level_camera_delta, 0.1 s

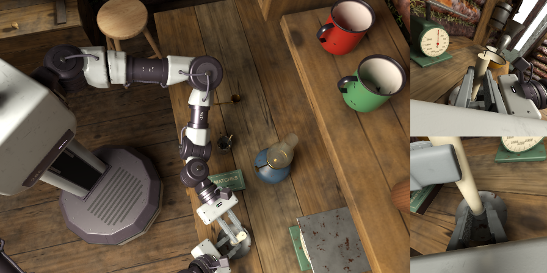R 82 1001 33, 67 53 52, 61 0 -79, 28. L 90 910 31, 58 13 -80, -79 -13 -59, 20. Camera 1016, -1 94 35, 100 1 0

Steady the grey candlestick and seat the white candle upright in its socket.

R500500500500500500494 L497502497505500495494
